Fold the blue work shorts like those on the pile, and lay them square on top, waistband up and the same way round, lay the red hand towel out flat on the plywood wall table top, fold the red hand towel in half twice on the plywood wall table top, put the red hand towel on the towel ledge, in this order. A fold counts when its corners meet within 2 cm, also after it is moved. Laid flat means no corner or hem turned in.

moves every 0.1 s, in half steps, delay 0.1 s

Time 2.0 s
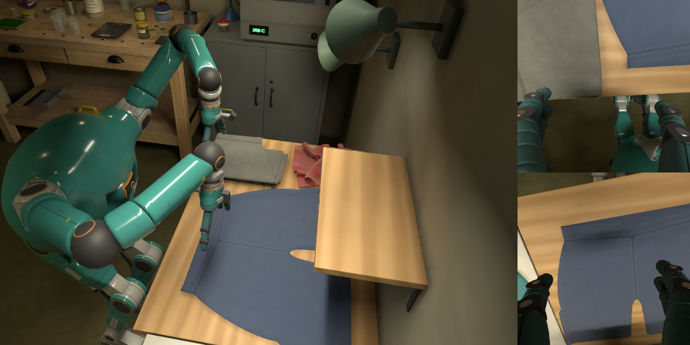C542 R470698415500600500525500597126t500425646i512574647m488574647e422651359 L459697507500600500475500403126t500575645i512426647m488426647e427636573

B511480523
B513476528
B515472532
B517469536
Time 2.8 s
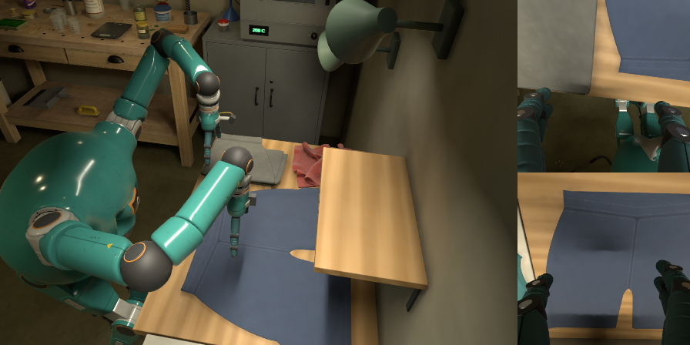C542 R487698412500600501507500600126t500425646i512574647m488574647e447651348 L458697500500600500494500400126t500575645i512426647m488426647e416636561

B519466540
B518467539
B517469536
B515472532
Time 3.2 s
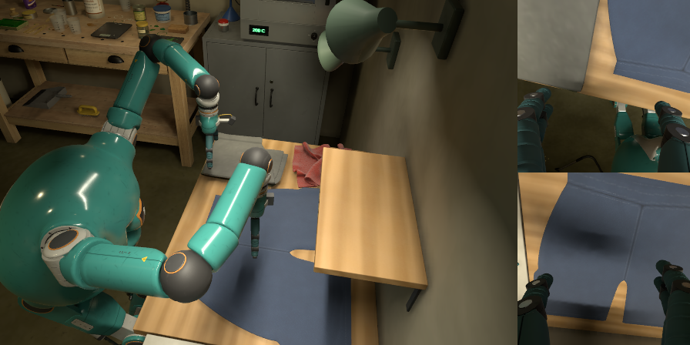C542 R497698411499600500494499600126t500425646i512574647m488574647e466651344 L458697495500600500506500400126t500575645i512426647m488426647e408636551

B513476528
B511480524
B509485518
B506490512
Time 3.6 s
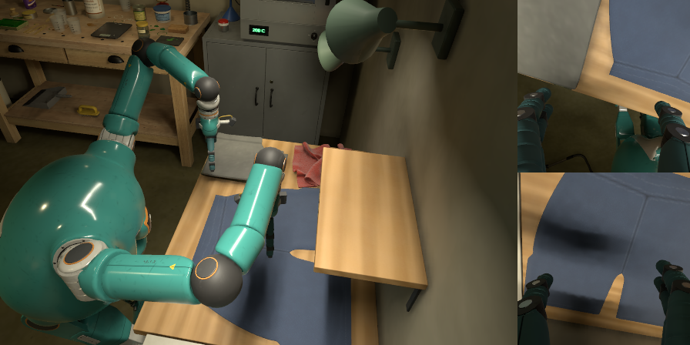C542 R505698412499600501486499599126t500425646i512574647m488574647e480651342 L459697492500600500514500401126t500575645i512426647m488426647e404636543

B503494506
hold
hold
hold
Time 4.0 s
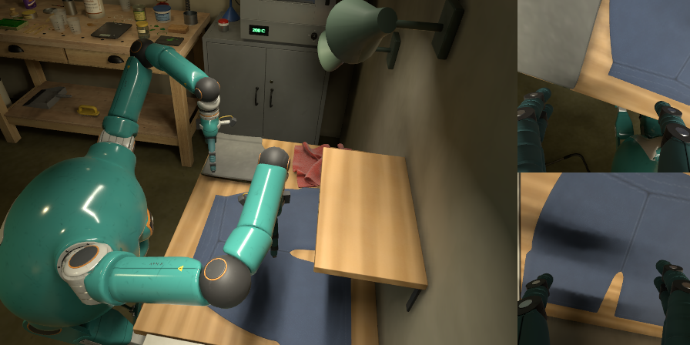C542 R506698412500600501485499599126t500425646i512574647m488574647e484651342 L459697492500600500516500401126t500575645i512426647m488426647e403636541

hold
hold
R501510489499502497500t500504500i500496500m500496500 Lt500496500i500504500m500504500
R502522477500504496500t500512500i500488500m500488500 Lt500488500i500512500m500512500
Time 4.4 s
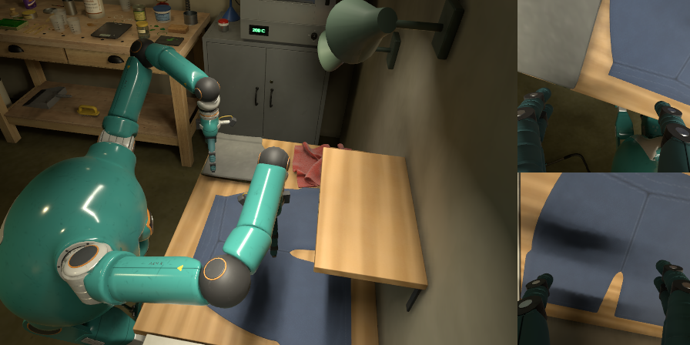C542 R506698412500600500485500599126t500425646i512574647m488574647e484651342 L459697492500600500516500401126t500575645i512426647m488426647e403636541

R505534462499508493500 Lt500488500i500512500m500512500
R507542452500510491500t500510499i500490499m500490499 Lt500490500i500511500m500511500
R510546447500510491500t500507499i500490499m500490499 Lt500493500i500511500m500511500
R512546446499510488500t500506500i500489500m500489500 Lt500494500i500511500m500511500
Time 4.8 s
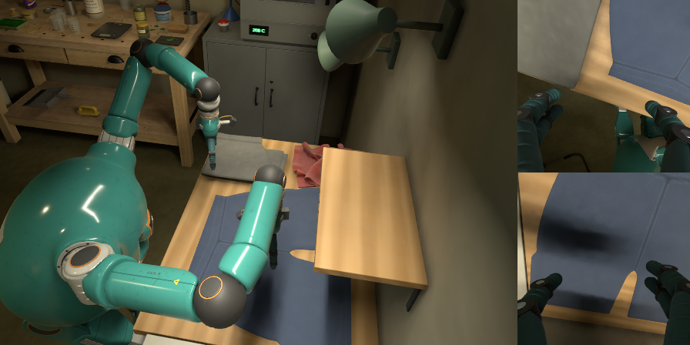C542 R508706403506600500491501600104t500439646i512560647m488560647e482654334 L459697492500600500516500401104t500562646i512440647m488440647e403636541

R514546447499512488500t500506500i500488500m500488500 Lt500495500i500511500m500511500
R517544446498512490500t500506500i500487500m500487500 Lt500494500i500511500m500511500
R519540445498510490500t500507500i500488500m500488500e479512459 Lt500493500i500511500m500511500
R521538446499510488500t500508500i500488500m500488500e477508460 Lt500492500i500511500m500511500
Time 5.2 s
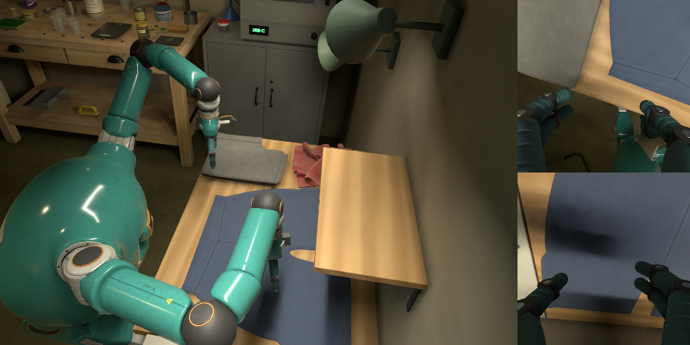C542 R511716391514599498500502600082t500446645i512545646m488545646e478658323 L459697492500600500516500401084t500555646i512454647m488454647e403636541

R523536447501510489500t500509500i500495500m500495500e478512463 Lt500491500i500511500m500511500
R526536446501510489500t500509500i500495500m500495500e478516463 Lt500491500i500505500m500505500
R530534446501510489500t500509500i500496500m500496500e478512467 Lt500491500i500504500m500504500
R533534445501510489500t500509500 Lt500491500
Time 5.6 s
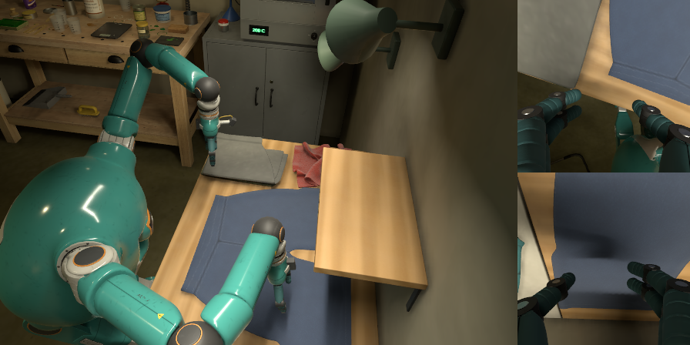C542 R517724379522598497507502600064t500456646i512537647m488537647e473661314 L459697492500600500516500401063t500544646i512464647m488464647e403636541

R536530446501510489500t500503500i500496500m500496500 Lt500499499i500503499m500503499
R537526451500510491500t500512498i500489498m500489498 Lt500490498i500510498m500510498
R530520461499508493500t500502500i500499500m500499500 Lt500498500i500502500m500502500
R522514473501504494500t500511498i500495499m500495499 Lt500489498i500506499m500506499
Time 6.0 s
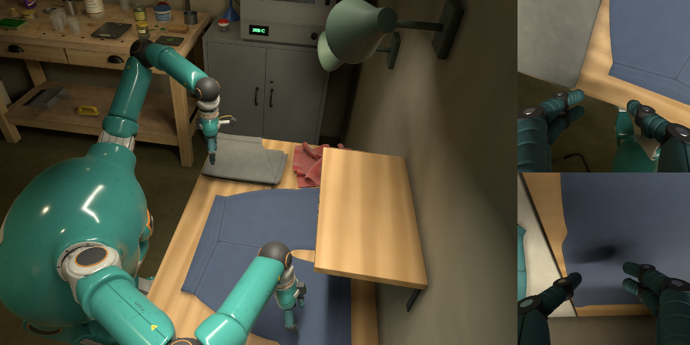C542 R525731368528596495515500599047t500466645i512530646m488530646e469664309 L459697492500600500516500401049t500536645i512470646m488470646e403636541

R512508484500502496500t500498501i500505501m500505501 Lt500500501i500496501m500496501
hold
Li500495501m500495501
Lt500502500
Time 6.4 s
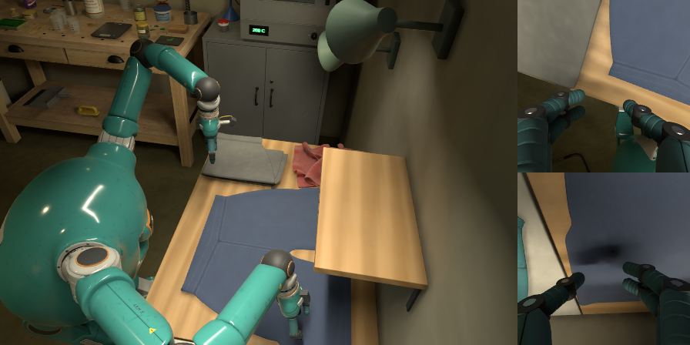C542 R527732365531595495516500599051t500465646i512533647m488533647e468665307 L459697492500600500516500401051t500534646i512467647m488467647e403636541

hold
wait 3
L499498502500502500500
L500494504501504498500
L500492504501504498500
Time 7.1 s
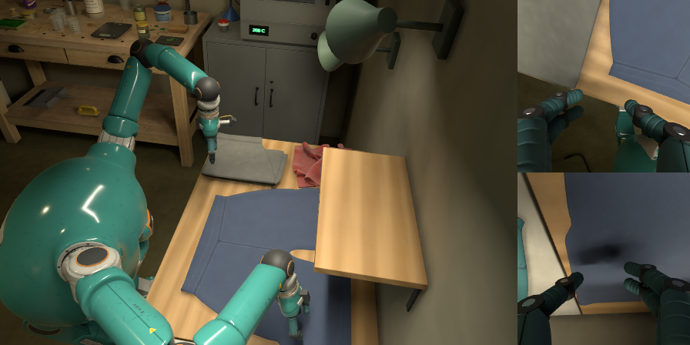C542 R527732365531595495516500599051t500465646i512534647m488534647e468665307 L459697492500600500515500401052t500535645i512466647m488466647e403636541

L500490504499506497500e490496502
L499488506500508496500e486496502
L498488508502508496500e488500503
L498486510502510496500e488502503
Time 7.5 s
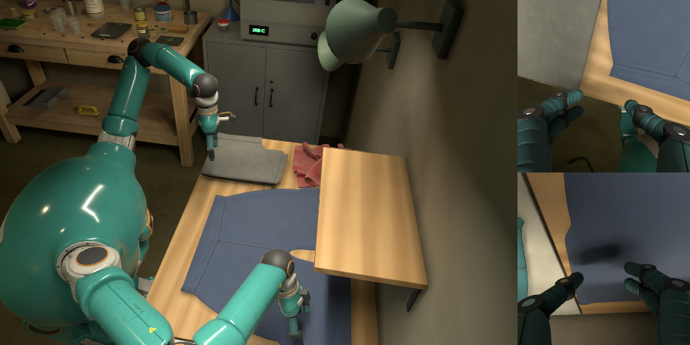C542 R527732365530595495516500599051t500465646i512534647m488534647e468665307 L459694494503600500509500400052t500535645i512466647m488466647e401636542

R500498500 L498484510500512496500e485502504
L498482510500514496500e484502506
L498480510501514494500e484504506
L497480512501516494500e483506508
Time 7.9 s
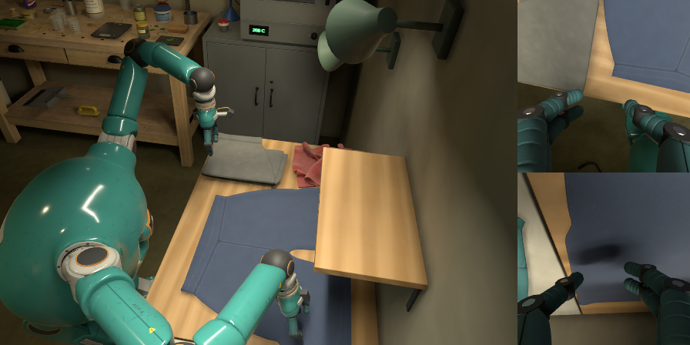C542 R527732365531595495516500599051t500465646i512534647m488534647e468665307 L458691496506600500500500400052t500535645i512466647m488466647e398636543

L494480513503518495500e483506508
L495478511503518493500e481504507
L495476511502520492500e481508507
L494476513501522494500e482510509
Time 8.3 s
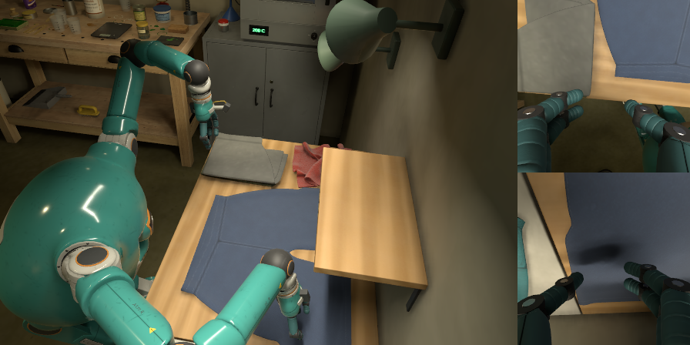C542 R527732365531595495516500599051t500465646i512534647m488534647e468665307 L457686498512599500486502401052t500535645i512466647m488466647e394638544

L494476513501524494500e482510509
L492476512503526493500e482512509
L490476511503526493500e484514510
L491476509503528493500e486514511
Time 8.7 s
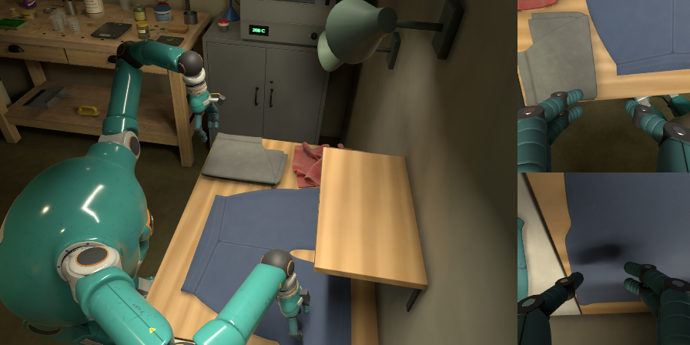C542 R527732365530595495516500599051t500465646i512534647m488534647e468665307 L456681501517599499468504405052t500535645i512466647m488466647e390640546

L491476509504530491500e486516511
L491478509504530491500e489518510
L490476506504532491500e491518509
L491476505504534491500e495518511
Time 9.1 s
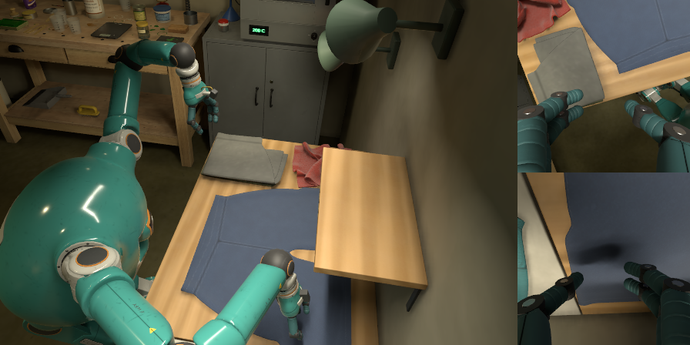C542 R527732365530595495516500599051t500465646i512534647m488534647e468665307 L454675502524597496445510417052t500535645i512466647m488466647e387645550

L491478505506536492500e497518512
L491478505506536492500e500516509
L489478504509538491500e500518509
L489478499510540489500e505516509
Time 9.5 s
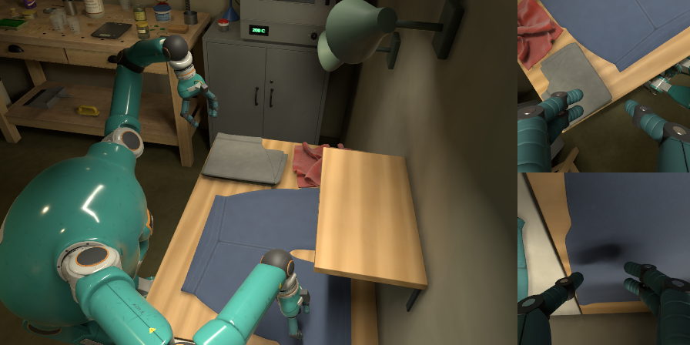C542 R527732365531595495516500599051t500465646i512534647m488534647e468665307 L452670503528596494427517434052t500535645i512466647m488466647e387649551

L489478499511540490500e507514508
L492478498511542490500e510514507
L490478498511544490500e514514507
L489478495513542491500e517510506
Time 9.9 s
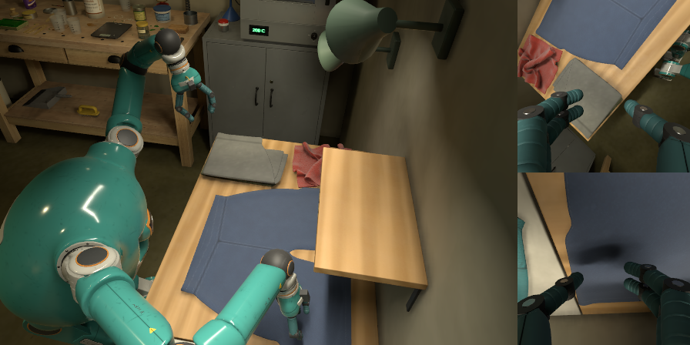C542 R527732365530595495516500599051t500465646i512534647m488534647e468665307 L450665503534594491412528462052t500535645i512466647m488466647e388652553

L490478493516544490500e520506505
L490476493517544488500
L494476490516542490500
L499480484515540492500e538500498
